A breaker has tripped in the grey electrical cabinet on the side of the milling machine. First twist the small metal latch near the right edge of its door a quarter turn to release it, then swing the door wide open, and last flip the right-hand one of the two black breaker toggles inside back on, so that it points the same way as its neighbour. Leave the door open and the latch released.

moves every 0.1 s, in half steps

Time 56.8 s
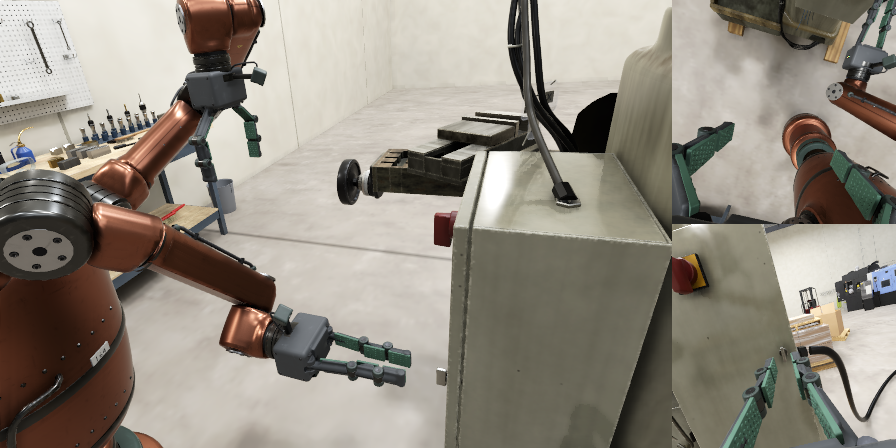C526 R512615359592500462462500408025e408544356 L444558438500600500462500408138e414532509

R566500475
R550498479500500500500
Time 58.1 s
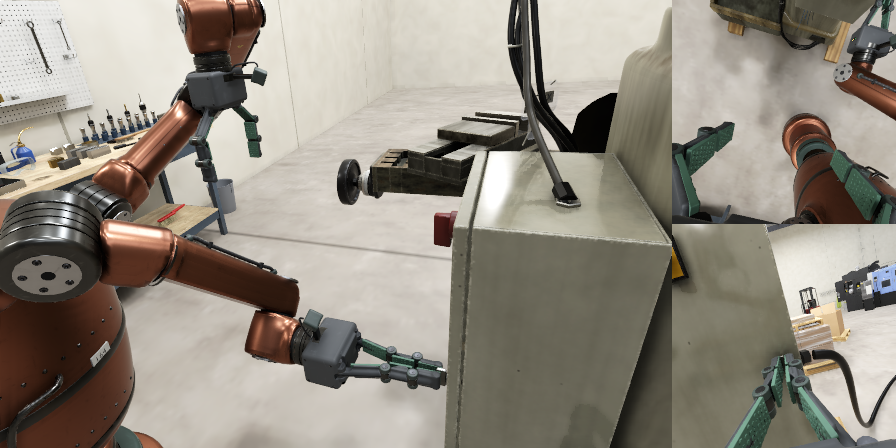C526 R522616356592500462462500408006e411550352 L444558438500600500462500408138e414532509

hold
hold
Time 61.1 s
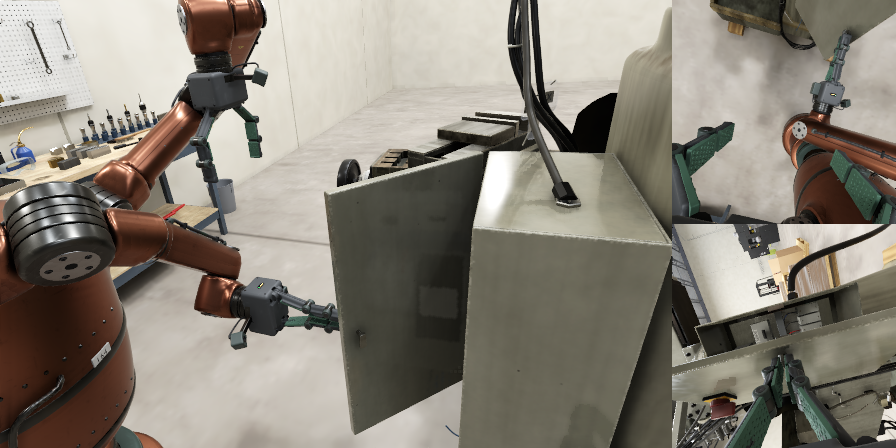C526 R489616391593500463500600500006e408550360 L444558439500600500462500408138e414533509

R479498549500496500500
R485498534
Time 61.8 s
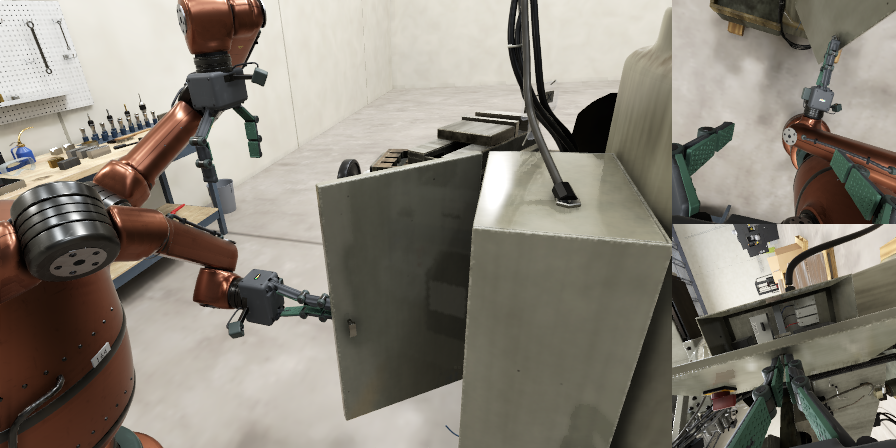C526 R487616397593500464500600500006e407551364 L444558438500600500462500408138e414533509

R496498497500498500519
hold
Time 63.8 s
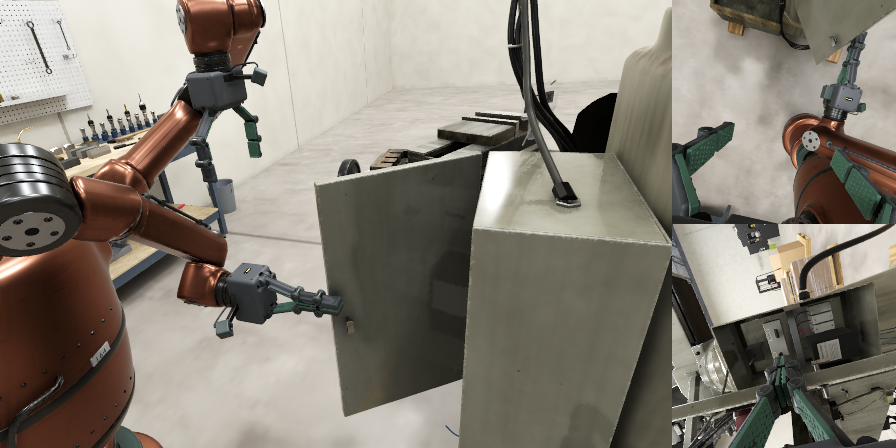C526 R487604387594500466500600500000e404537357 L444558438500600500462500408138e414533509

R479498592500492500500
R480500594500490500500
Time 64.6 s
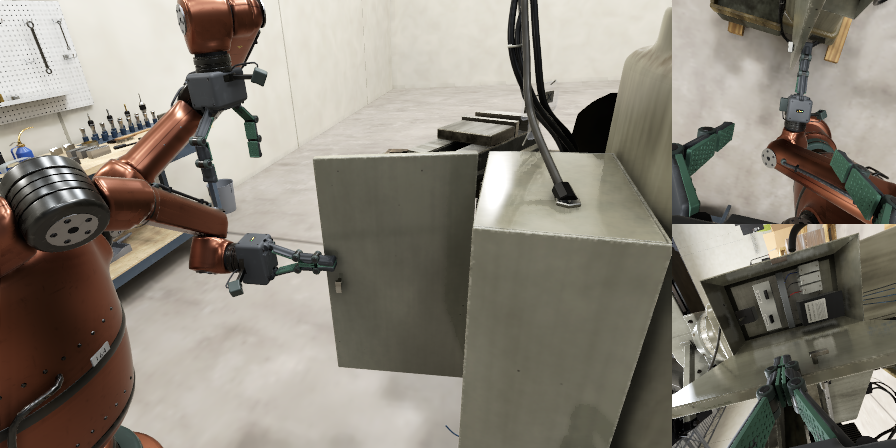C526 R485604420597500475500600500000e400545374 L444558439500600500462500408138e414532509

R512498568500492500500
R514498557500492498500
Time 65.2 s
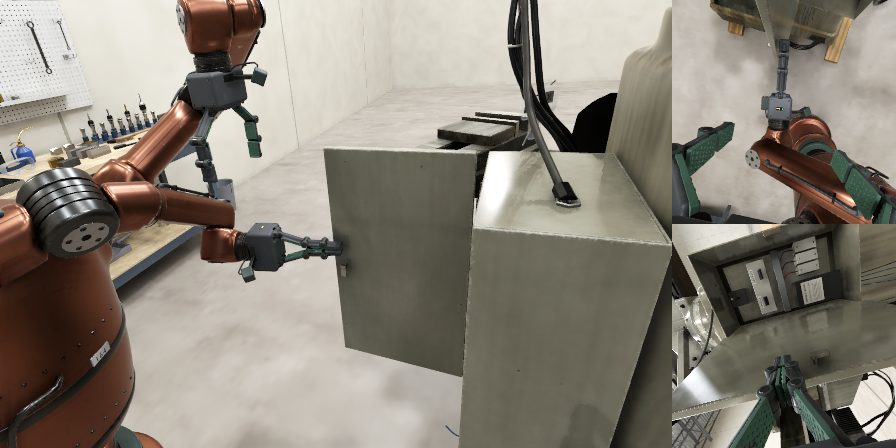C526 R488604433598500480500600500000e398551381 L444558438500600500462500408138e414532509

hold
R500500500
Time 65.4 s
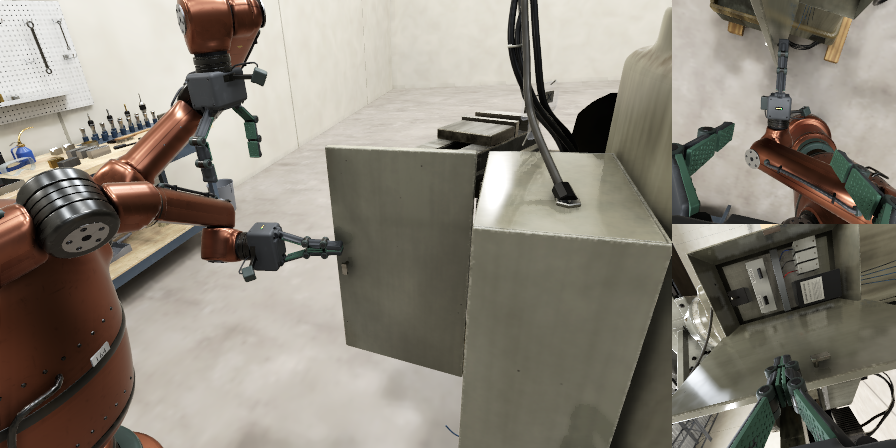C526 R488604433598500480500600500000e398551381 L444558438500600500462500408138e414532509

hold
hold
R507498477
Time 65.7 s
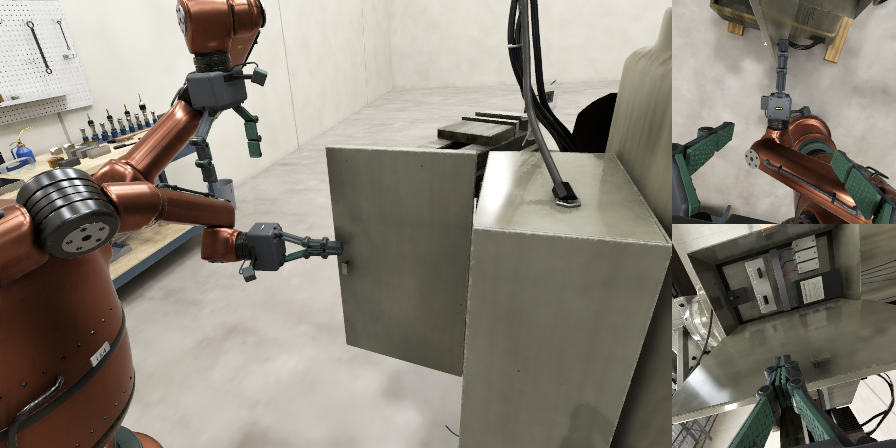C526 R489604433598500480500600500000e398551381 L444558438500600500462500408138e414532509

R517498452
R528496417
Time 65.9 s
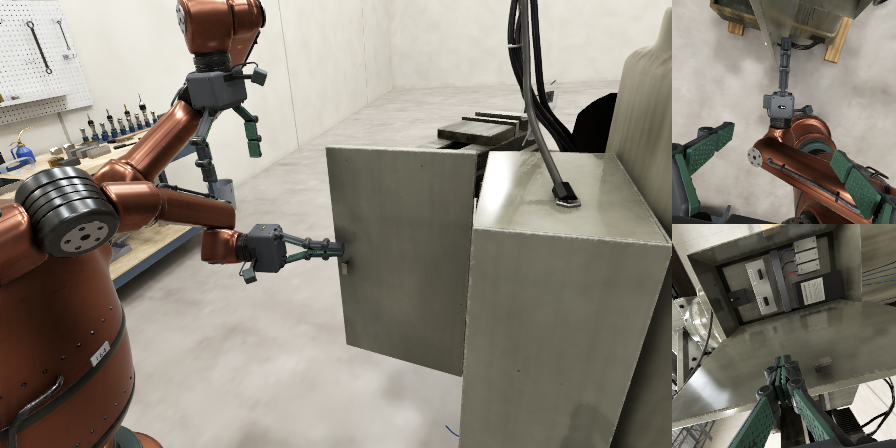C526 R490604430598500480500600500000e399550379 L444558439500600500462500408138e414533509

R531496397
R529494383
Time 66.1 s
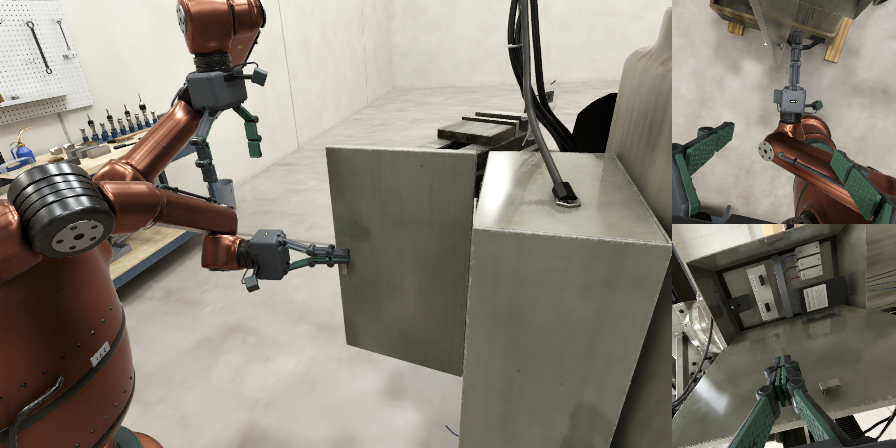C526 R493604421598500481500600500000e401547373 L444558438500600500462500408138e414533509

R526494378500500500500
R526496378
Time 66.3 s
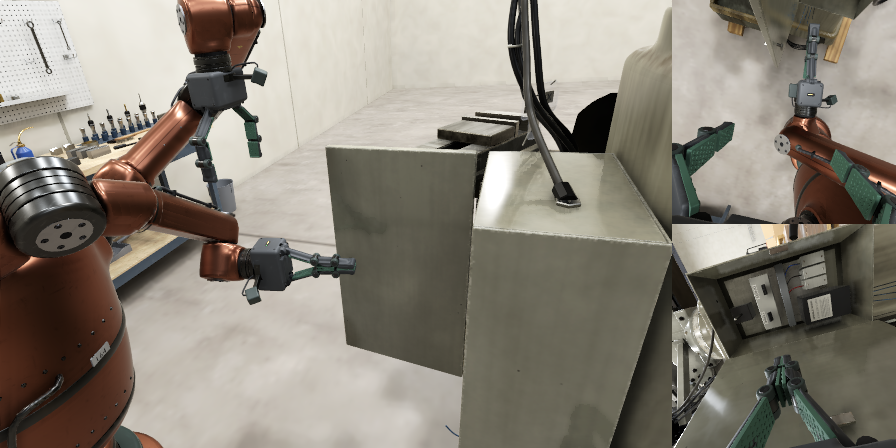C526 R495603411598500481500600500000e403543366 L444558438500600500462500408138e414533509

R530496379500500500500e515464427
R537496382e512470431
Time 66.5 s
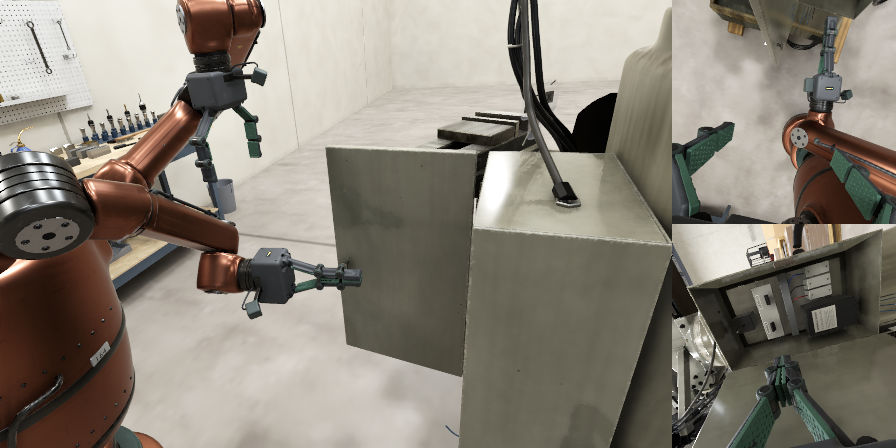C526 R497603400598500481500600500000e405540359 L444558438500600500462500408138e414533509

R545494385
R554496391
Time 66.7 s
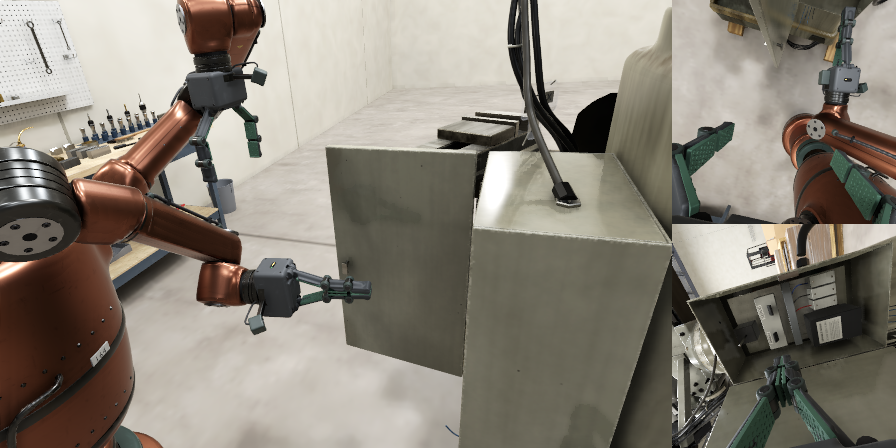C526 R501603389598500482500600500000e406537353 L444558438500600500462500408138e414532509

R562496396500500500500
R571496401
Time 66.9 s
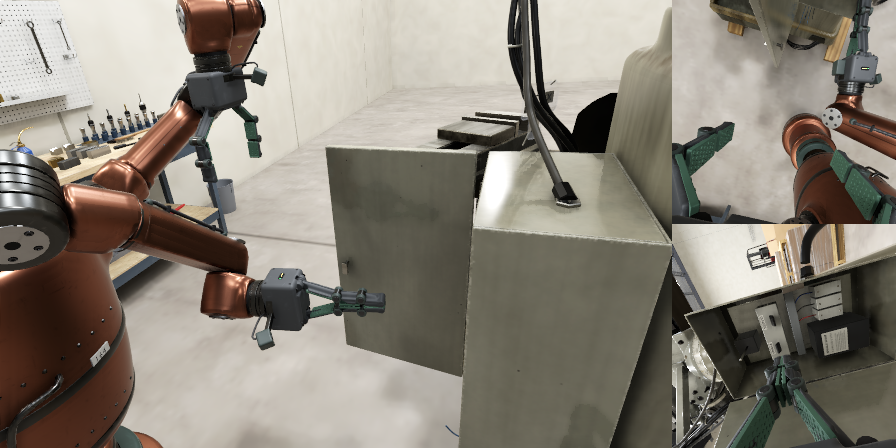C526 R505603382598500481500600500000e407536347 L444558438500600500462500408138e414532509

R574496408
R568498423
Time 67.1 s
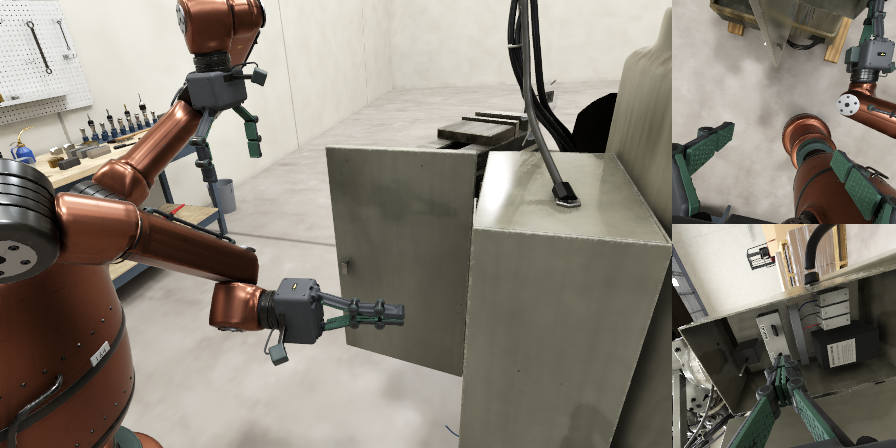C526 R513602371598500482500600500000e409537341 L444558438500600500462500408138e414532509

R554498445e506508471
R531498470
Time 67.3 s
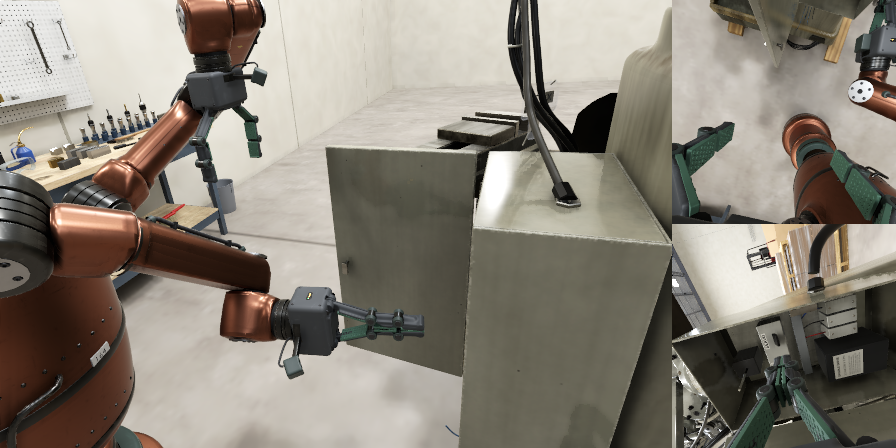C526 R519603365598500481500600500000e410539337 L444558438500600500462500408138e414532509

hold
R500498498
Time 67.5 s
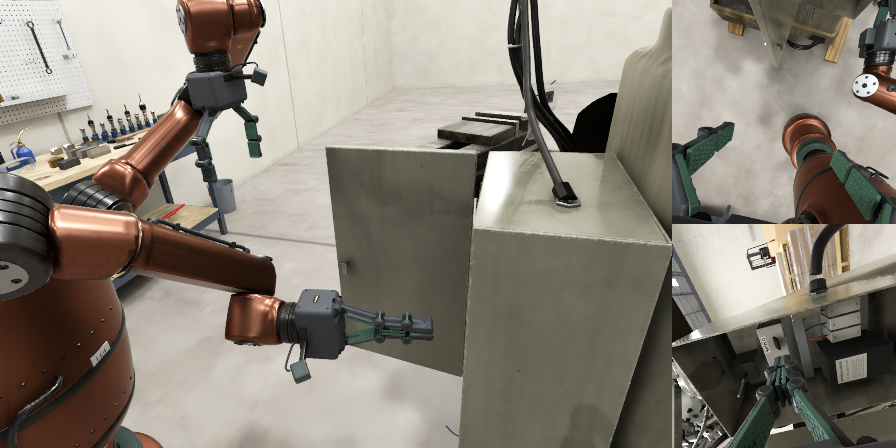C526 R521602364598500482500600500000e410539337 L444558438500600500462500408138e414532509

hold
hold
R525504496
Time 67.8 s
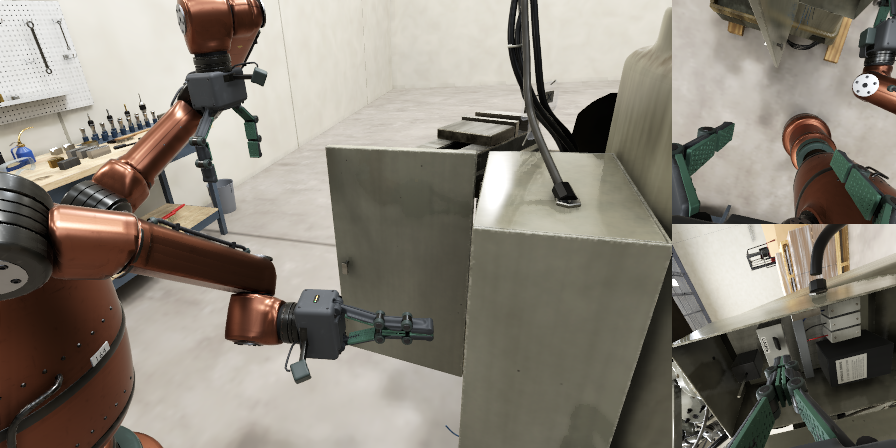C526 R521602364598500482500600500000e410539337 L444558438500600500462500408138e414532509

R554508490
R592510481
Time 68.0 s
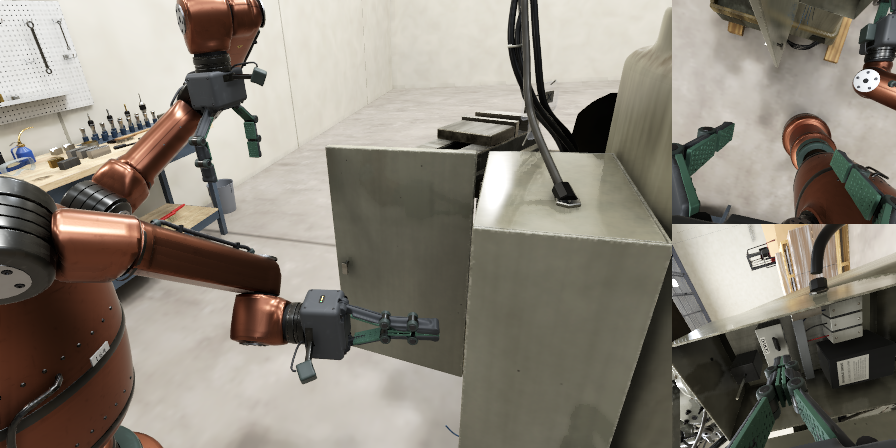C526 R525603363598500481500600500000e411541337 L444558438500600500462500408138e414532509

R614506478
R623500477
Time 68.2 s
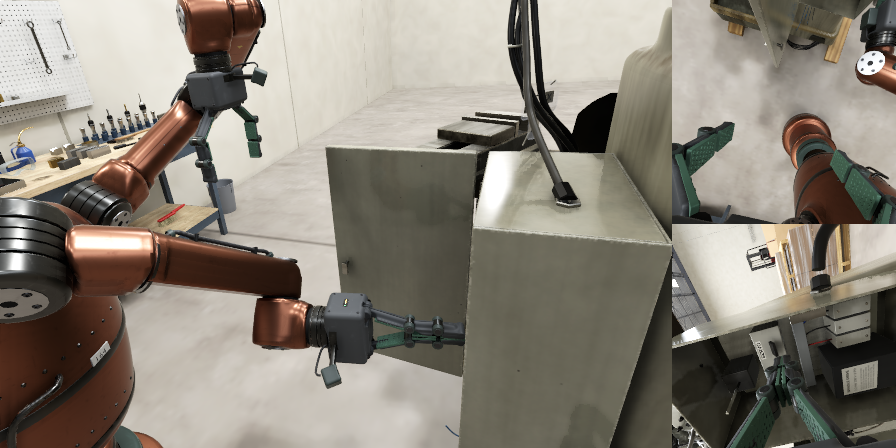C526 R534604361598500481500600500000e413548337 L444558438500600500462500408138e414532509

R618498479
R598498482
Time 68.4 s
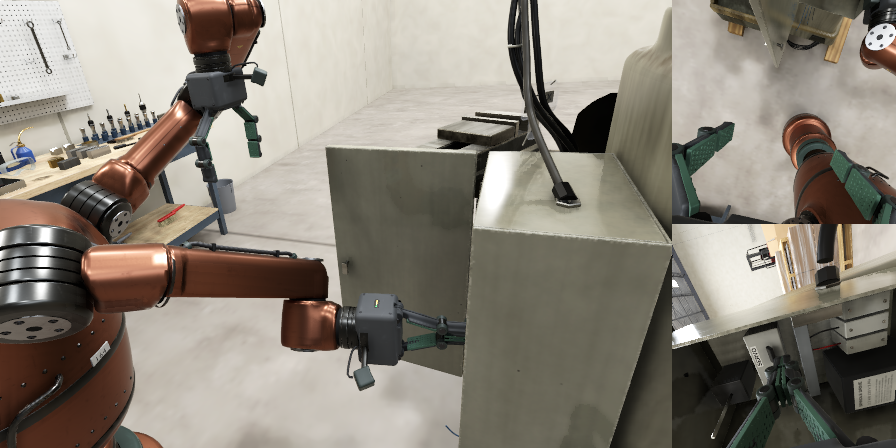C526 R545603360598500481500600500000e415556338 L444558438500600500462500408138e414532509

R577498485
R550498491
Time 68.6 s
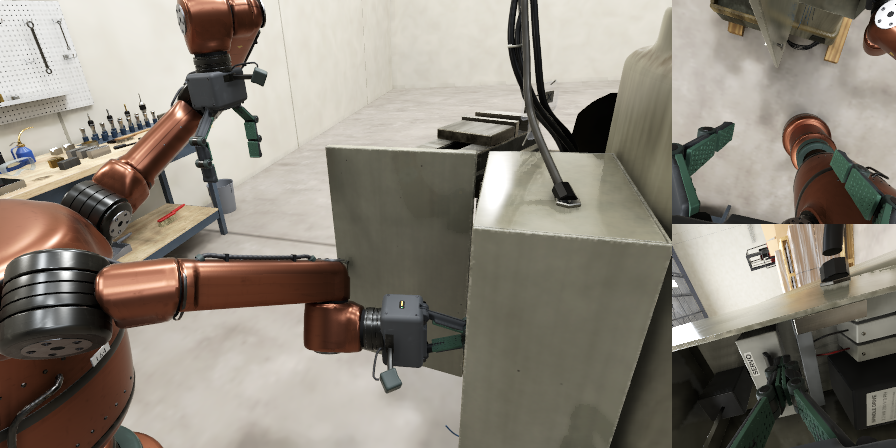C526 R553603358598500481500600500000e416563340 L444558438500600500462500408138e414532509

R531496494
R514490498
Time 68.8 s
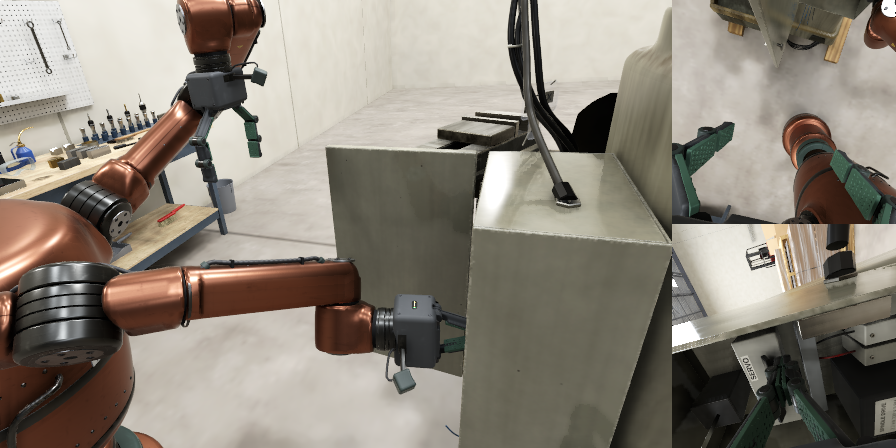C526 R557603357598500481500600500000e417567341 L444558438500600500462500408138e414532509

R506482499
R498476502
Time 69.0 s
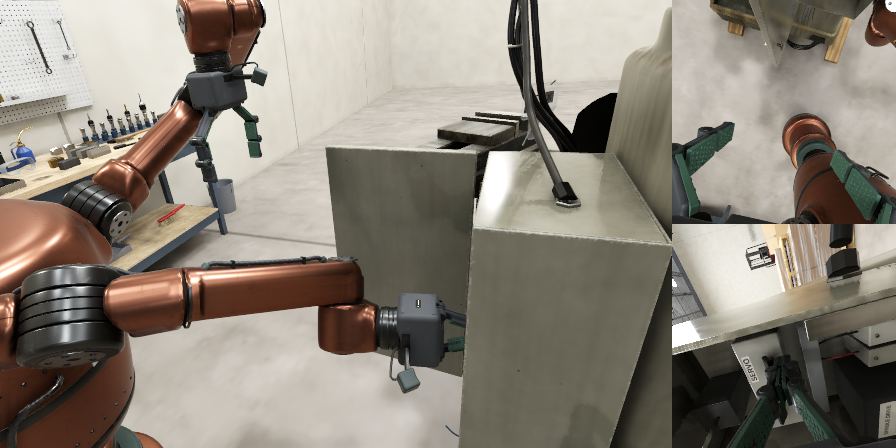C526 R558602357598500481500600500000e417568341 L444558438500600500462500408138e414532509

R493474503
R492466503
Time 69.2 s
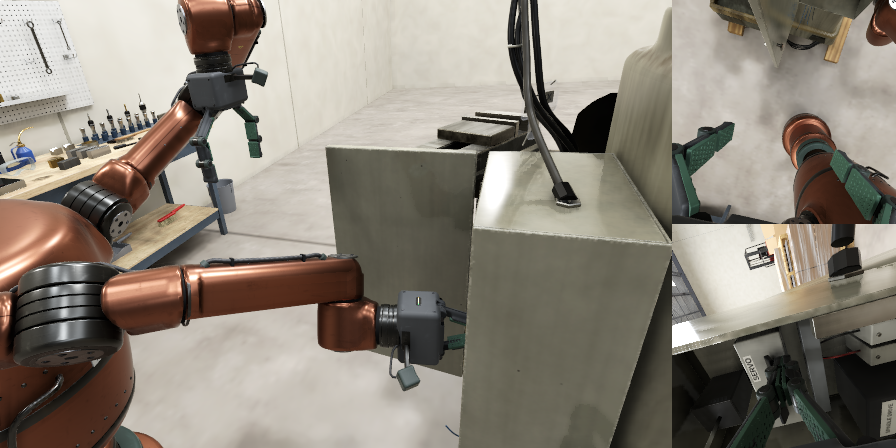C526 R557602357598501481499600500000e417566341 L444558438500600500462500408138e414532509

R489460504
R490460503
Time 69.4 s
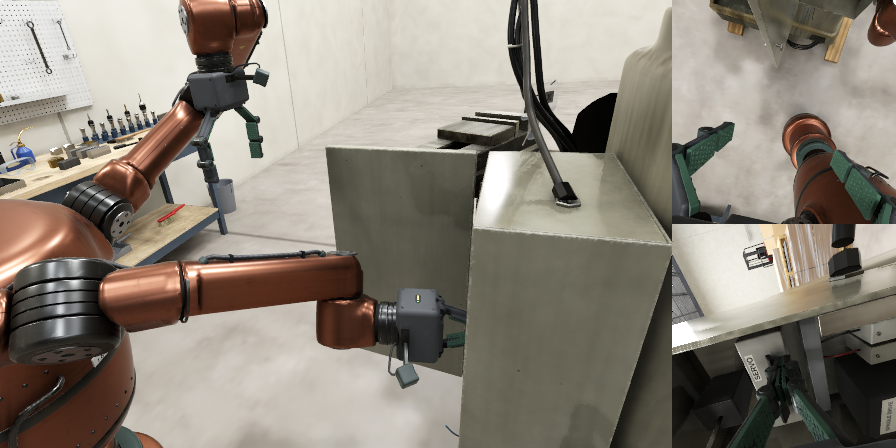C526 R557601357598502482498600500000e417564340 L445558438500600500462500408138e414533509

hold
hold
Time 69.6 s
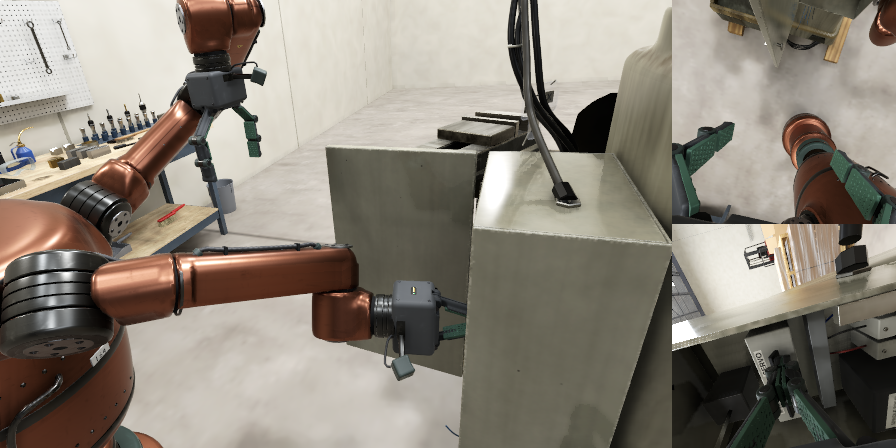C526 R556598358598501482499600500000e416562340 L444558438500600500462500408138e414532509

hold
R500492498
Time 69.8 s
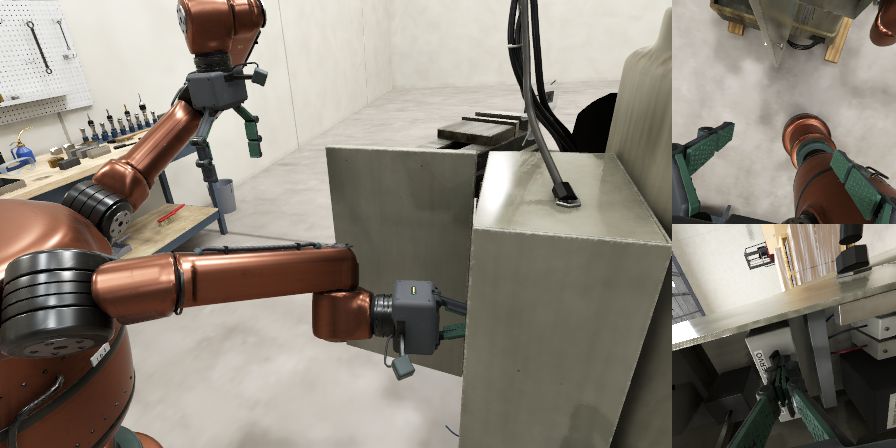C526 R556598358598501482499600501000e416562340 L444558438500600500462500408138e414532509

R496492499
R477498503
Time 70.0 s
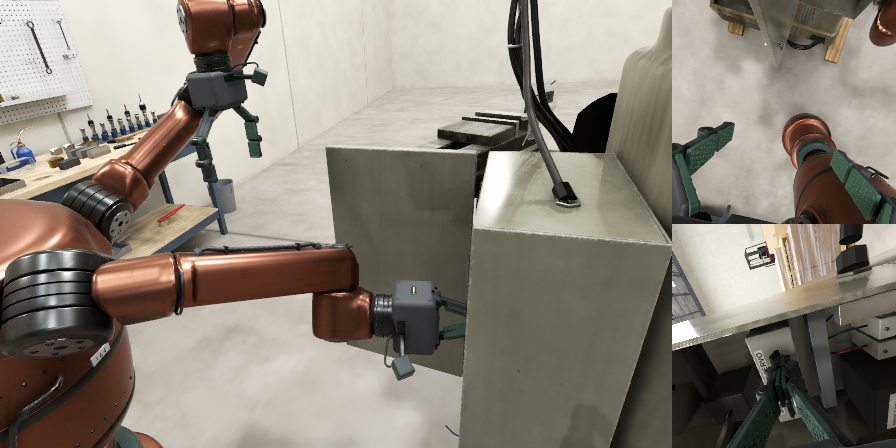C526 R556598358598501482499600501000e416562340 L444558438500600500462500408138e414532509

R452502507498500498520e491452493
R413504516
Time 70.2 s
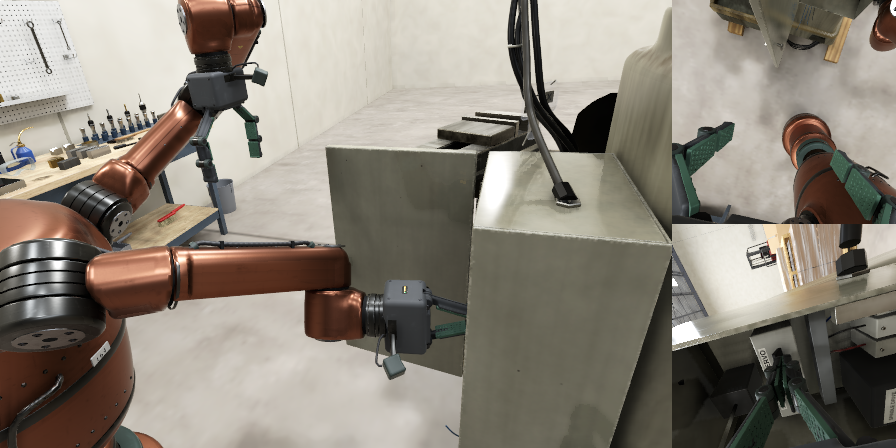C526 R553597358598500481500600500000e416558339 L444558438500600500462500408138e414532509

R386510522500500500540
R372508522
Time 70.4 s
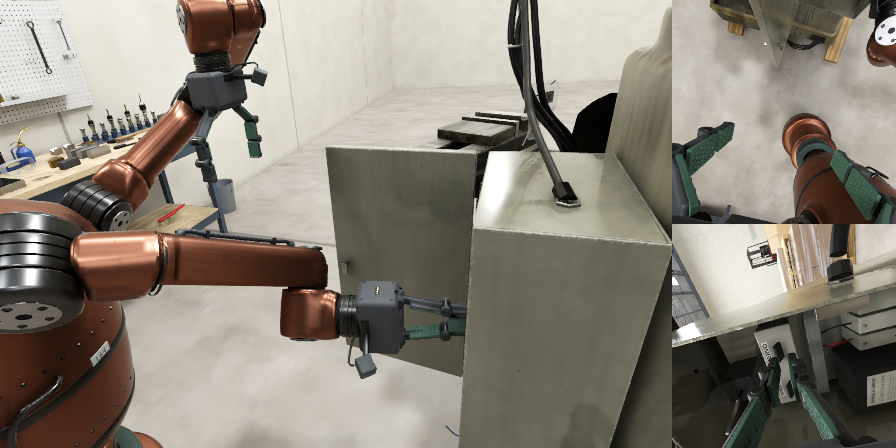C526 R541598361598499482501600500019e414550337 L444558438500600500462500408138e414532509

R365504523500502502540
R365504525500502502537e467422503
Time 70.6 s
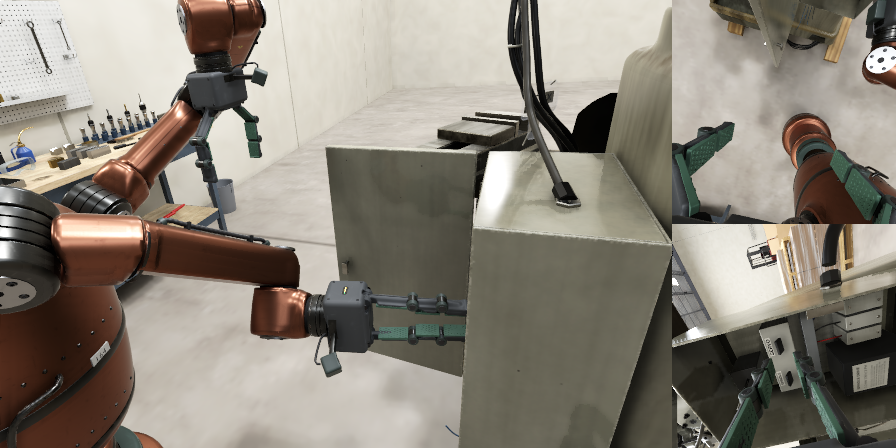C526 R532598362598499482501600500033e411542336 L444558438500600500462500408138e414532509

R367504525e468432512
R386504520e474448514
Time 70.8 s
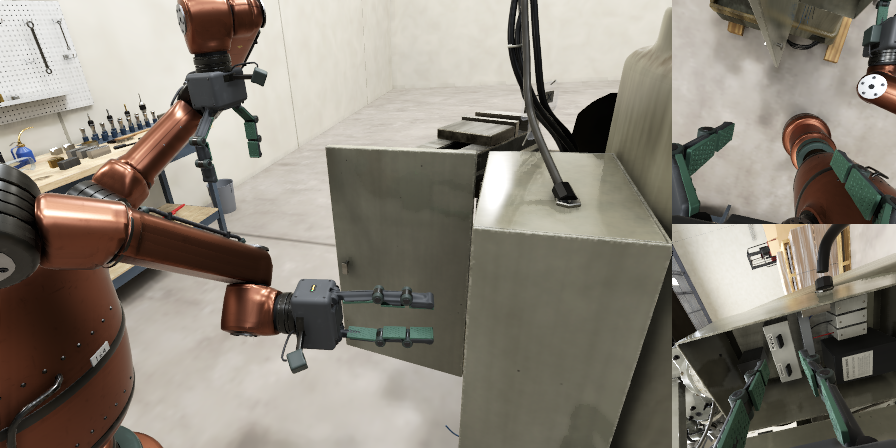C526 R517598365598500482500600500055e408535337 L444558438500600500462500408138e414532509

R409504515
R446504508
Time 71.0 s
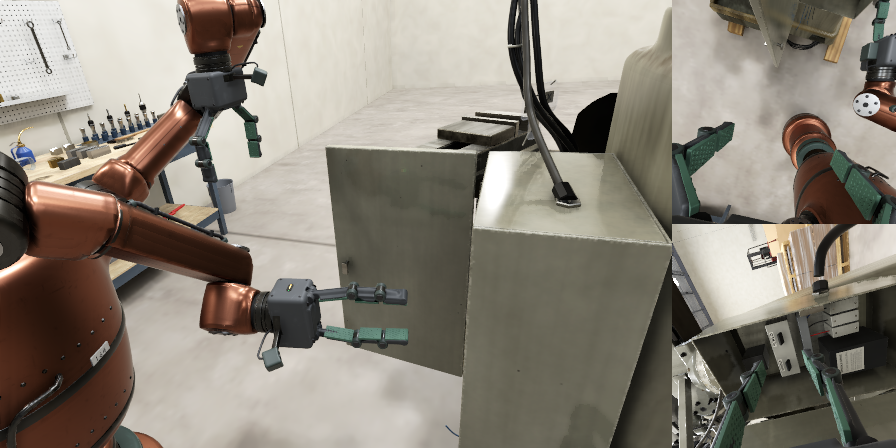C526 R510598366598500482500600500061e406531337 L444558438500600500462500408138e414532509

hold
hold
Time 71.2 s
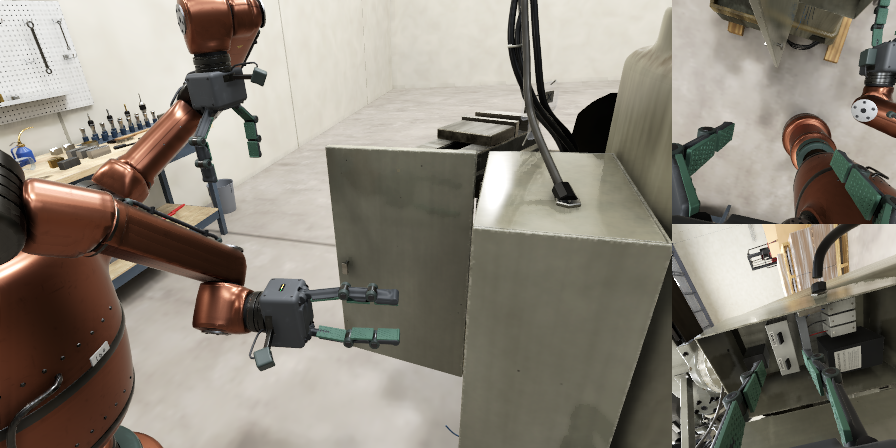C526 R508598367598500482500600500061e405530338 L444558438500600500462500408138e414532509

hold
hold
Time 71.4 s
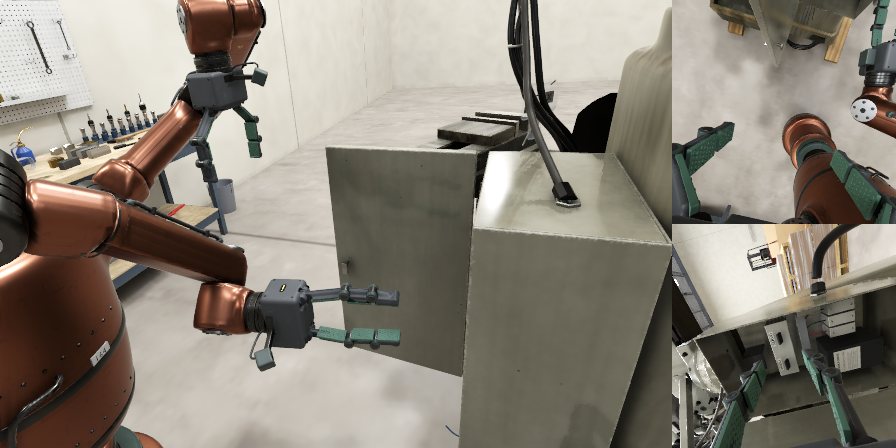C526 R508598367598500481500600500061e406531338 L444558438500600500462500408138e414532509

hold
hold
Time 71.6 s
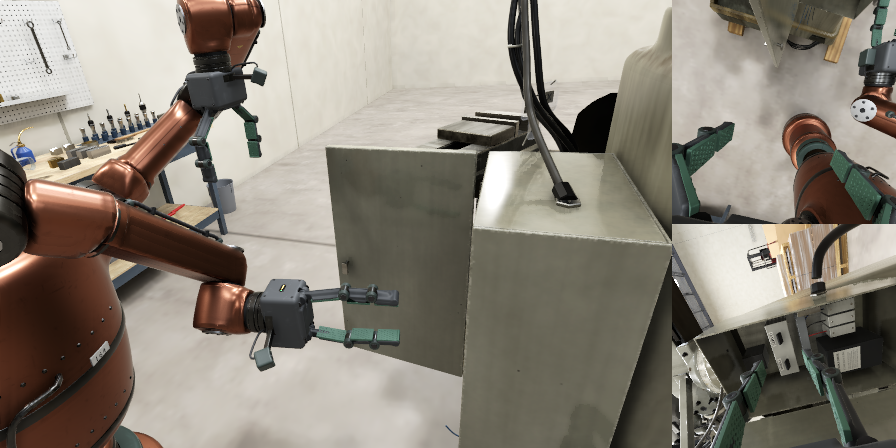C526 R508598367598500481500600500061e406531338 L444558438500600500462500408138e414532509

R498500500
R498500500
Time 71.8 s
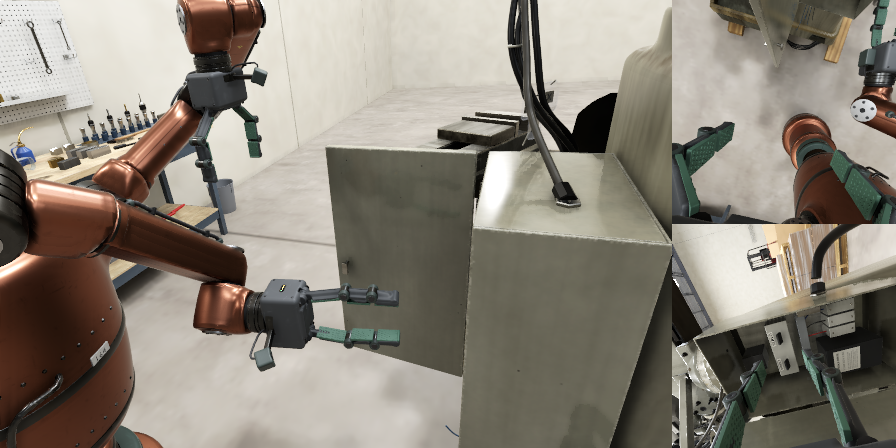C526 R508598367598500481500600500061e406531338 L444558438500600500462500408138e414532509

hold
hold
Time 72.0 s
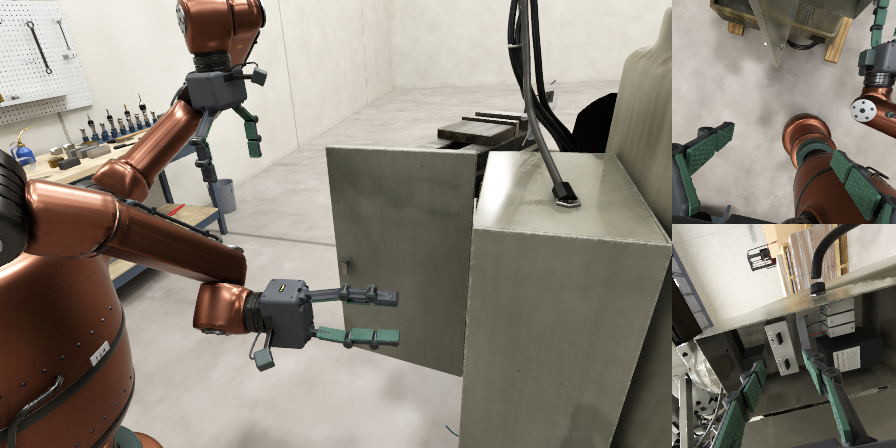C526 R508598367598500481500600500061e406531338 L444558438500600500462500408138e414532509

hold
hold
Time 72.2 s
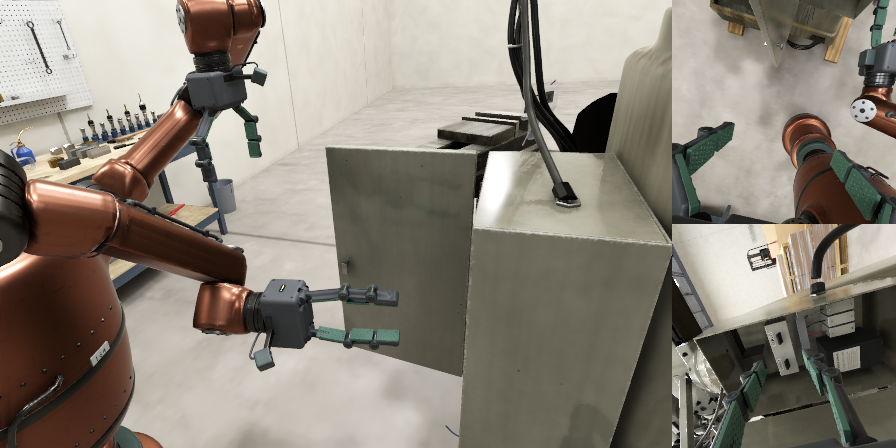C526 R508598367598500481500600500061e406531338 L444558438500600500462500408138e414532509

done
